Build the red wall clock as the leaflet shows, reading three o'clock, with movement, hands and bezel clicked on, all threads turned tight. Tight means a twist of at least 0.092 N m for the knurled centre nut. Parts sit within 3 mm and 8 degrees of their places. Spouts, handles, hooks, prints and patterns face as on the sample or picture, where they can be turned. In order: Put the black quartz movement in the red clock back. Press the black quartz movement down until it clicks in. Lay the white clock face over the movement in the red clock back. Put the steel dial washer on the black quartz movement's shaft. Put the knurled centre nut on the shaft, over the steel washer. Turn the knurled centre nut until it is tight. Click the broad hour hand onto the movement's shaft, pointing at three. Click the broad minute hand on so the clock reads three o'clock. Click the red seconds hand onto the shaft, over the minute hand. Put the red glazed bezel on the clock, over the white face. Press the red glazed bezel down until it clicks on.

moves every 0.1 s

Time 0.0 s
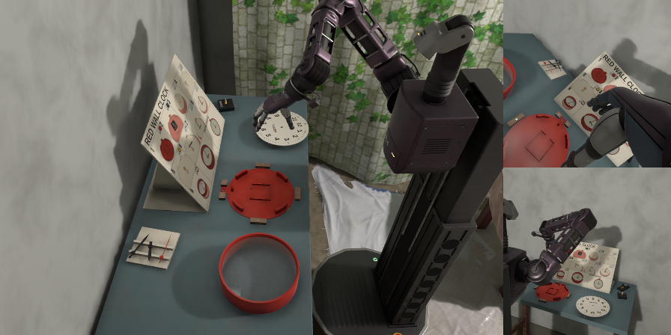C545 R523697483500600500400500494081t513490603i518589604m503590605r489590602l476588586e566632546

R501500499
hold
Ri501500500r500491501l500498501
Rm501500500r500464495l502480506
Ri502500500m502500500r502446473l505455497
Rr502455456l506448474
Rl504465460
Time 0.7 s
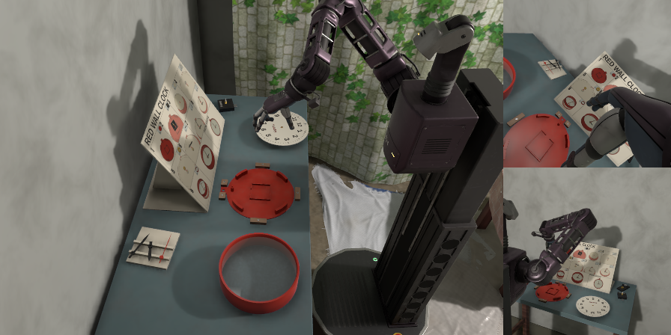C545 R523697483500600500400500494081t513490603i519589604m505590605r490544589l479556590e566632546

hold
Rl500499486
Rr500500498l501500498
R501497499r500500498l501500498
R501491499l500501498e500491500
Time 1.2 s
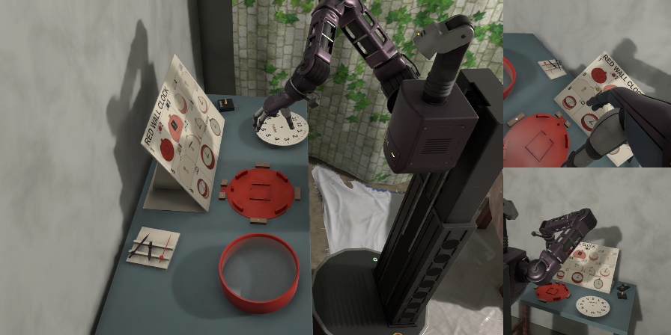C545 R523697483500600500400500494081t513489603i520589604m505590605r491533559l482532552e567632546

R500482499r500500498e500482500
R501476498e500477500
R501473498r500500499e502477501
R501475499r500500499e501478501
R501478499e500479501
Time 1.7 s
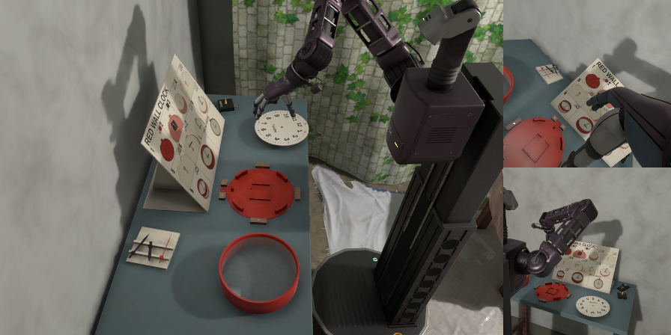C545 R523685483500600500400500494081t513489603i520589604m505590605r491533557l482533550e567621546

R501479499e500479500
R500479499e500479500
R501483498r500501499e498480500
R501491498e497486499
hold
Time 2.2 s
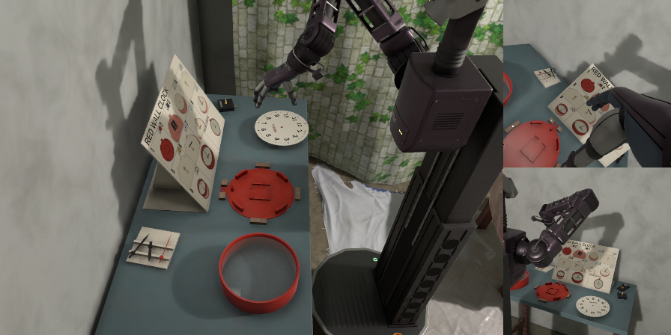C545 R523676483500600500400500494081t513489603i520589604m505590605r491534556l482533550e566611546

hold
hold
hold
hold
B500495504
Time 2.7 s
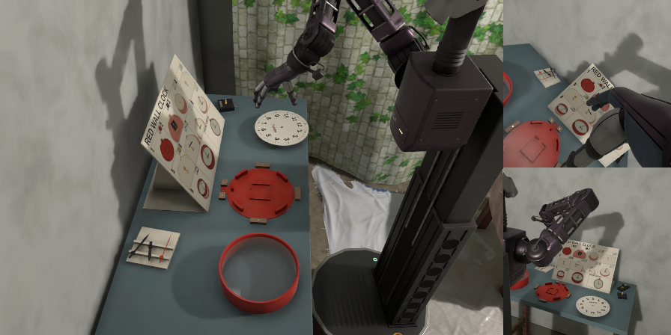C545 R523676483500600500400500494081t513489603i520589604m505590605r491534555l482533550e566611546

B500484514
B500471527
B501459538
B502452544
B502450545
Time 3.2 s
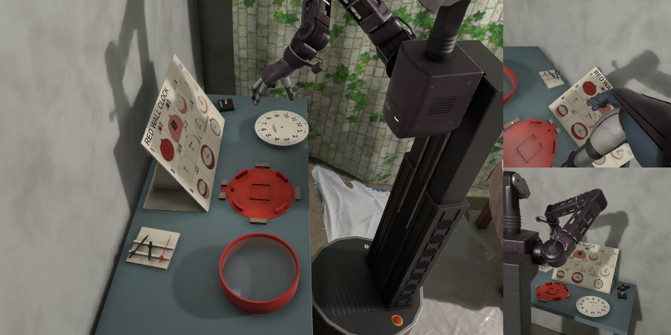C545 R521676487500600500401500483081t513489603i520589604m505590605r491534555l482533550e558611555

B501453542
B501460537
B501472527
B500485514
hold
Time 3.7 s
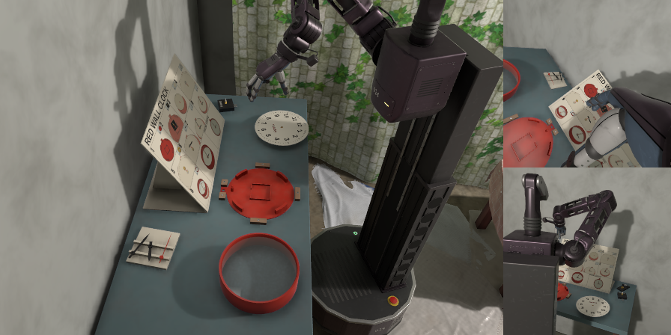C545 R518676493500600500404500472081t513489603i520589604m505590605r491534555l482533550e547610563

hold
hold
hold
hold
hold
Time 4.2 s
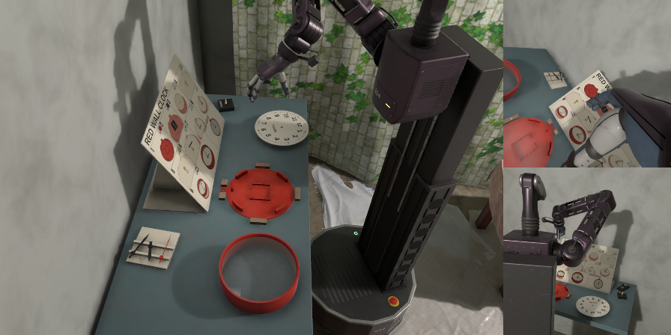C545 R519676492500600500404500472081t513489603i520589604m505590605r491534555l482533550e547611563

hold
hold
R504504504t500505501i500495501m500495500
R506510513
R508518524t500504501
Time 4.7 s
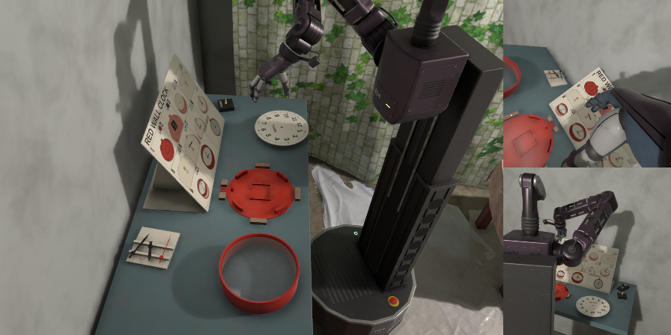C545 R520679496500600500404500472079t513494604i520584605m505585605r491534555l482533550e547612566

R510525532500501500500m500498500
R509531539e497529539
R506534544500501500500e499537545
R503536547e505542549
R500536547501501500500e510551551
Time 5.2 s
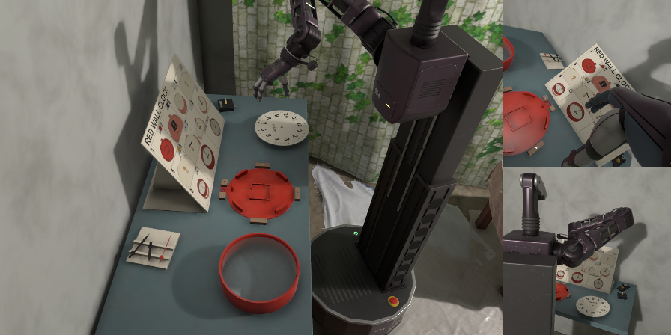C545 R522696519500600499404500473077t513494604i520584605m505584605r491534555l482533550e547627587

R497536546501501500500e517560550
R494536546e527561548
R491535547500501500500e537558543
R488535547500502500500e540547535
R486534547e538534526
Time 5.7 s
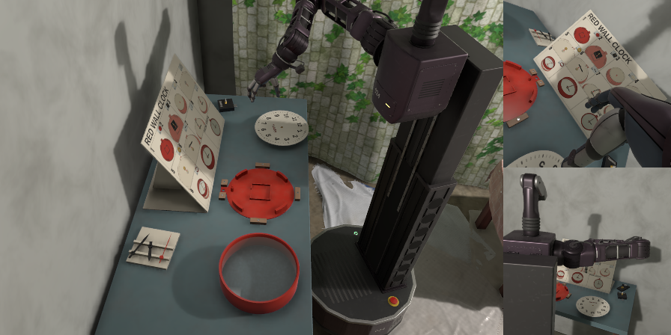C545 R517716544501600499403500475077t513494604i520584605m505584605r491534555l482533550e562657611

R484534546501501500500
R482533545
R480533544500501501500
R477532543500502501500
R476531543
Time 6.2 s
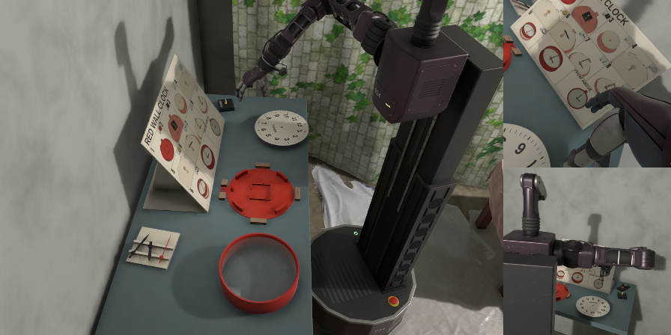C545 R505734569500600500403500477077t513494604i520584605m505584605r491534555l482533550e574664617

R474531543
R472531542
R470529541501501500500e479505490
R468527539e475508486
R468525535e474513484
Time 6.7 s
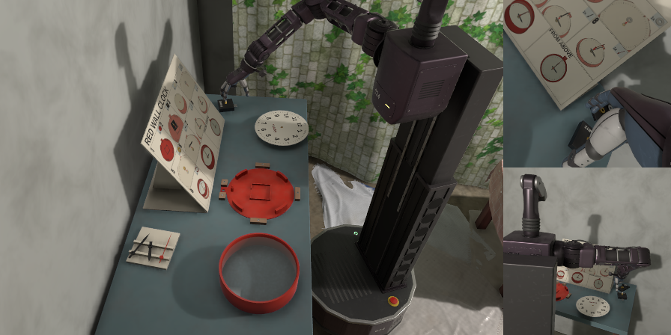C545 R489750591501600500403501478077t513494604i520584605m505584605r491534555l482533550e565666613

R471520529500501501500e477516484
R478515521e484519487
R485510513500501501500e489516490
R494505505
hold
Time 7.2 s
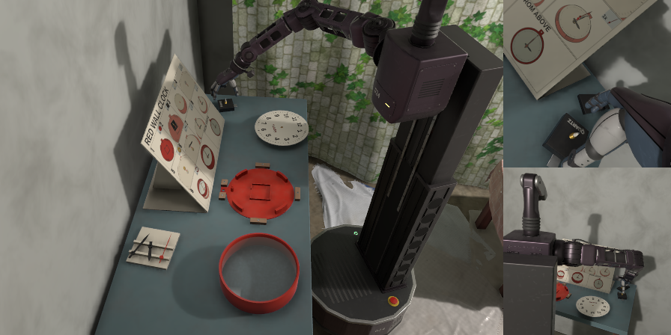C545 R480756600500600500402500479077t513494604i520584605m505584605r491534555l482533550e557674607

hold
hold
hold
R501498498
R501498497
hold
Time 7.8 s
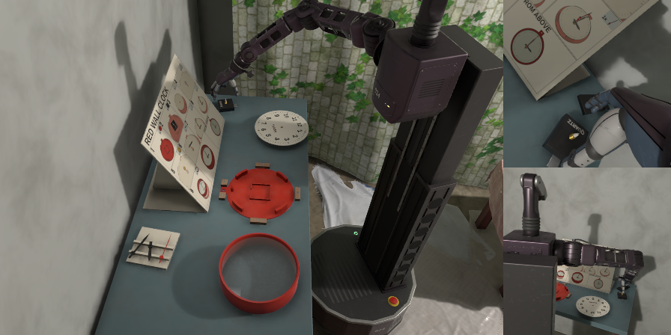C545 R480756600500600500402500479077t513494604i520584605m505584605r491534555l482533550e557673607

hold
hold
R501503499
R501508500
R501513501
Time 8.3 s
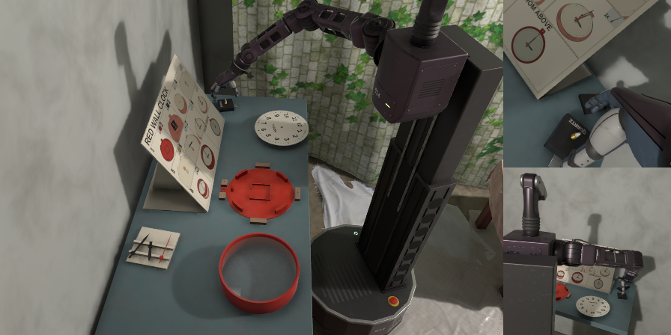C545 R480757600500600500402500479077t513494604i520584605m505584605r491534555l482533550e557675607

R501517502
R501518501
R501515500
R501510499
R501506499
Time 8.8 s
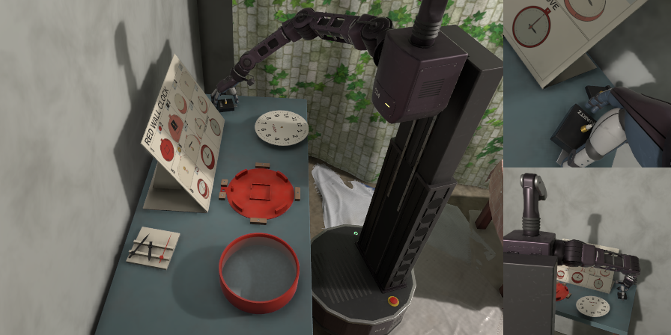C545 R480766601500600500402500479077t513494604i520584605m505584605r491534555l482533550e556682604

R501503498
hold
hold
Rt500506500i500494500m500494500
Rt500512500i500488500m500488500
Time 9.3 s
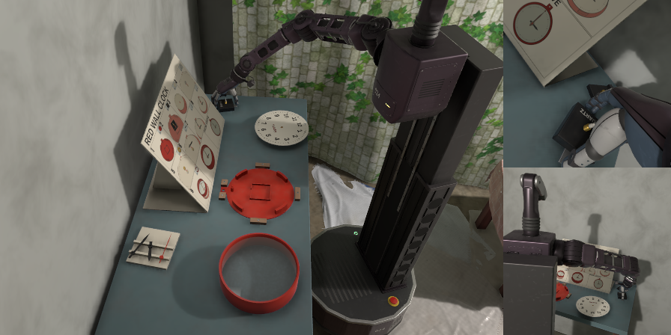C545 R480767601500600500402500479075t513495605i520583605m505583605r491534555l482533550e555683603

Ri500488500m500488500
Rt500502500i500501500m500499500
Rt500512500i500495500m500495499r500500499l501500499
Rt502531497i499486500m500487498r500500497l501500498
Rt504547487i498475497m500476495
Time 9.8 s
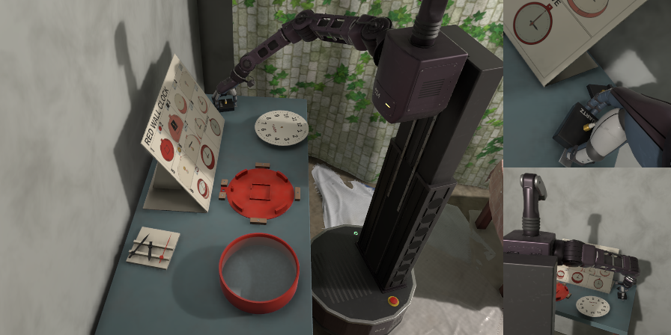C545 R480767601500600500402500479056t513506605i520574606m505574605r491534554l482533549e555683603

Ri498476497m499477495l501500498
Rt504545486i498475496m499476494r500500498l500500498
Rr500500498
Rt503544486r500500498l500500498
Rt502541488i499477497m500478495r500500498l500500498
Rt501534492i500482498m500483496r500500498
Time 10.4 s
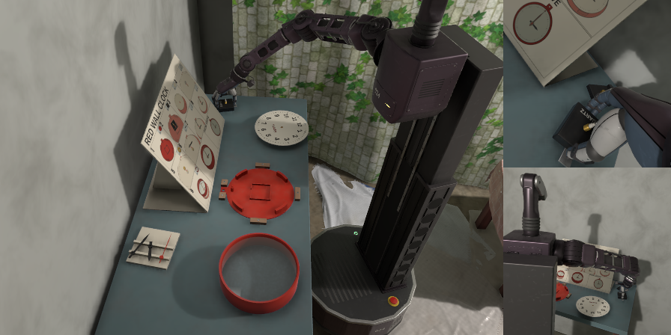C545 R480767601500600500402500479055t513507605i519574606m505573605r492534551l482533546e555683603

Rt500525496i500486499m500487498r500500498l500501498
R501496498t500515499i500491500m500492499r500501498
R502492498t500509500i500495500m500495500r500501498l500501498
R504483497t500507500i500496500m500496500
R507476494t501515499i500493500m500493499r500501499l500501499
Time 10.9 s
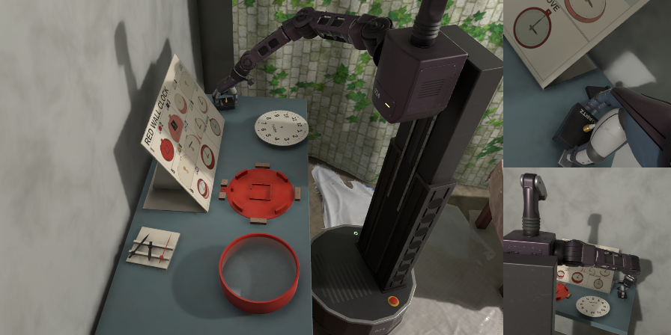C545 R481764600500600500402500479057t512504605i520573606m505574605r492535548l482534543e556679605

R516469490t502531495i499486499m500486497r500501501
R526466484t504545487i498478497m500478494r500501501
R535466478500500499500t504546486i498476496m499477494r500501500
R540468475t504547485i498475496m499476494
R538470475500501500500t504545486
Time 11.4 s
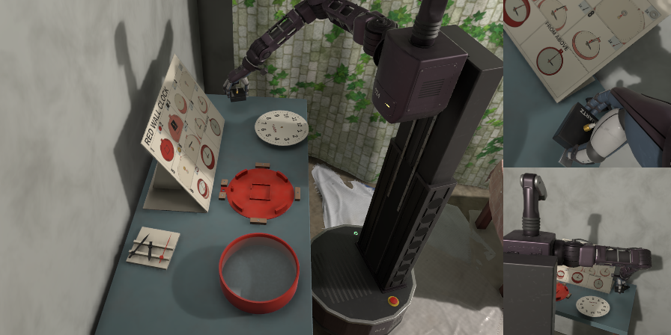C545 R492749594500600500402500479054t512506605i520573605m505573605r492536548l482535543e570666616

R534473477t504541489i499478497m500479495
R526479483t503532493i499483498m500483497r499500499
R517487488t502523497i499487499m500488498l500500499
R509494494t501516498i499491499m500491499
Rt501512500i500494500m500493500
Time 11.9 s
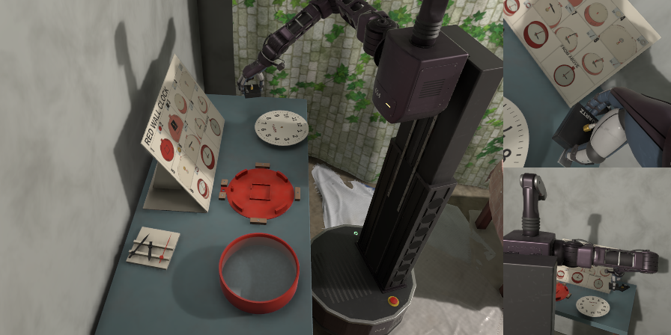C545 R506738585500600500402500480055t513505605i520573605m505573605r491536547l481535543e582664620

Rt500509500i500495500m500495500
Rt500513499i500494500m500494499r500500501l501500501
Rt501524497i499489499m499489498l501500502
Rt503539491i498481498m499482496
R500500498t504548485i498476496m499476493
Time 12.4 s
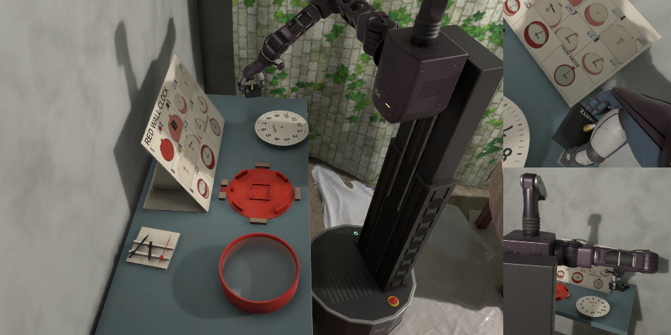C545 R507738586500600500402500480056t513505604i520573605m505573605r491536548l482535543e582664620

Rt504546486m500477494l500500499
R500500499t503543488i499477497m500478495r500500499
Rt502537491i499480498m500481496
Rt502529495i499485499m500485497
Rt501520498i499489500m500489499r500501499
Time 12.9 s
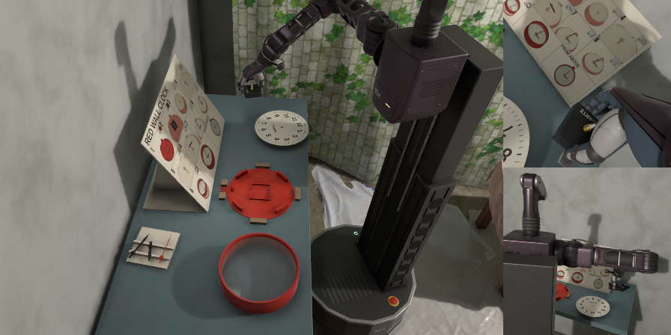C545 R506738585500600500402500480055t513505605i520573605m506573605r491536547l482535543e581664620

Rt501513499i499493500m500493499 B500500503
Rt500510500i499494500m499494500 B500500511
Rt500508500i500495500m499495500 B500500524
Rt501517499i500492500m500491499r500499502l501500501 B500500536
Rt502532495i499485499m500485497l501499502 B500500547
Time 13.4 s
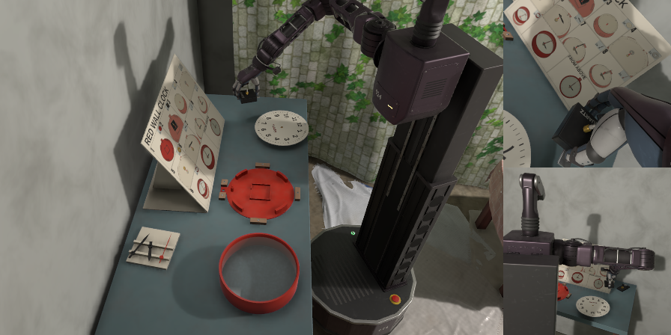C545 R501738575500600500404500472056t513504604i520573605m505573606r491536548l482535543e574664617

Rt504546487i498477497m500478494 B500500557
Rt504549484i498475496m499476493r500500499l500500501 B500500565
Rt504547485l500501499 B500500571
Rt503544487i498477496m499478494 B500500575
Rt503538491i499480498m500481496r500501499 B499500578
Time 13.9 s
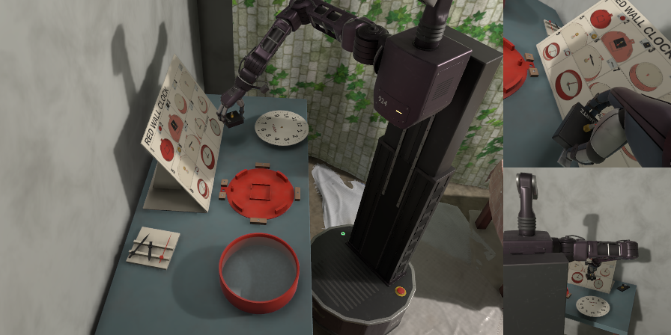C545 R489738539500600500415500448054t513506605i520573605m505573605r491536547l482535543e550664600

Rt502529495i499485499m500485497r500501499l500500499 B499500577
Rt501520498i500489500m500489498 B500500574
Rt500515499i499492500m500492499 B500500569
Rt500512500i500494500m500494499 B500500563
Rt500511500i500495500m500495499 B500500555
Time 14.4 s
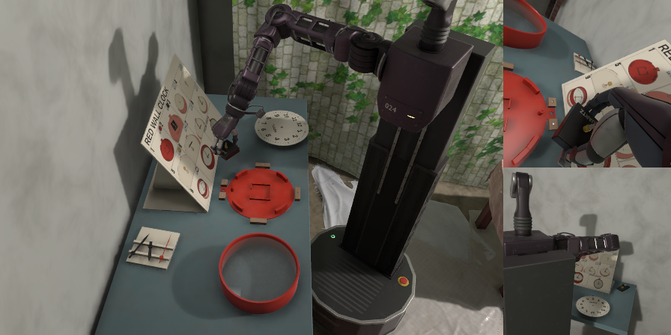C545 R487738501500600500431500427057t513504605i520573606m505573605r491536547l481535543e530664575

Rt500521498i499490499m500491498r500499501l501500501 B500500545
Rt502536493i499483498m500483496r500499502 B500500534
Rt504549485i498475496m499476494r500499501 B500500522
Rt504549484m499476493
Rt504547485i498476496m499477494r500501499
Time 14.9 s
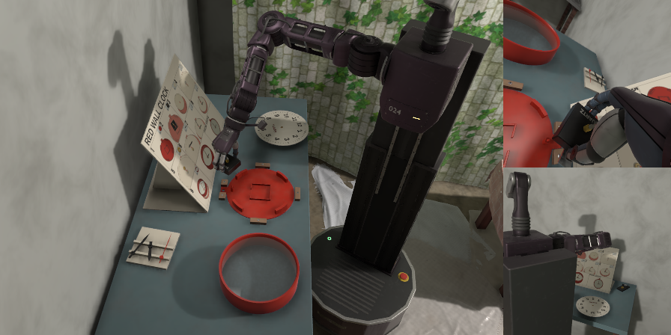C545 R488738488500600500438500421054t513505605i520572605m505572605r492535548l482535544e524664563

Rt504544487i498478496m500478494l500500499
Rt503539491i499480498m500481496
Rt502530495i499485499m500485497r500500499
Rt501521498i499490500m500490499
Rt501515499i499492500m499492499
Rt501512499i500494500m500494499
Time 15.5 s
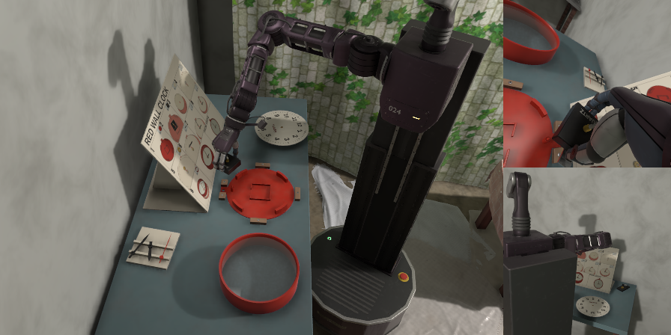C545 R488738489500600500438500422056t513505605i520573605m505573605r492536547l482535543e524664563

Rt501514499i500493500m500493499
Rt501526497i499487499m500487498r500500501l500500501
Rt503541490i498479497m499480495
R502500499500498500500t504548485i498475496m499476493
R504501499500493500500t504547485
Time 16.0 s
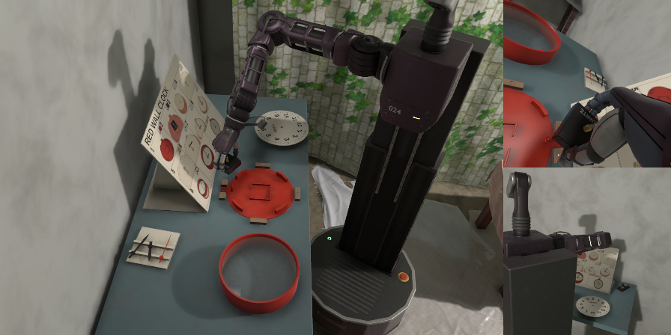C545 R488738488500600500439500421055t513505604i520572605m505572605r492536548l482535543e524664563

R507504499500485500500t503544487i499477496m500478494r500500499
R511507498500477500500t502539490i499480497m500480495l500500499
R513509497500471500500t502533494i499483499m500484497
R514509497500469500500t501524497i499488499m499488498
R514509497500468500500t501517499i499492500m499492499
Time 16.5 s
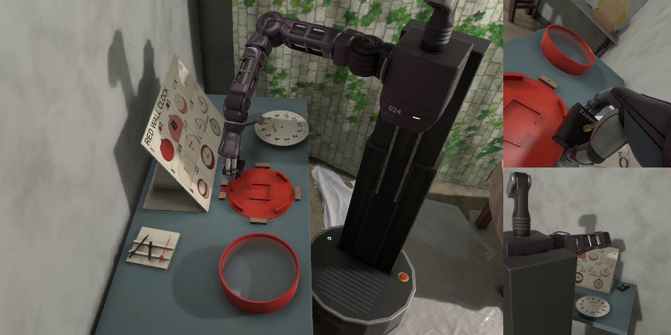C545 R493742488500600500476500403055t513505605i520573605m506573605r492536547l481535543e523664562

R516509497500465500500t500513499i499493500m499493499
R517510497500462500500t500510500i500495500m500495499
R517510497499461500500t501519499i500491500m500491499r500500501l501500501
R517511497499461500500t502532495i499485499m500485497
R517510497500461500500t504546487i498477497m499478495
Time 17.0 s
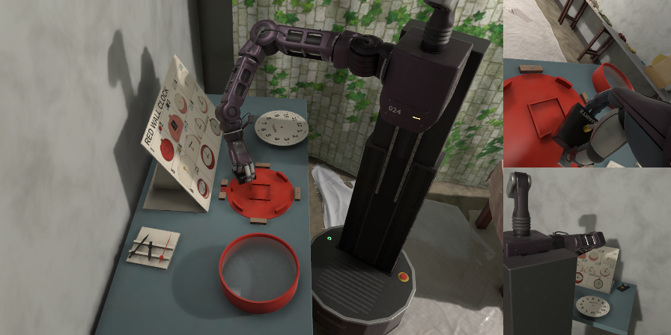C545 R502749487500600500549500413055t513505605i520572605m505572605r492536548l482535543e518667553

R517510497500461500500t504549484i498475496m499476493
R516511497500461500500e489506471
R516511497500462500500t504545486i498476496m500477494r499500499e490505470
R516510497500463501500t503540490i499479497m500480495l500500499
R516511498500465501500t502531494i499484498m500484497
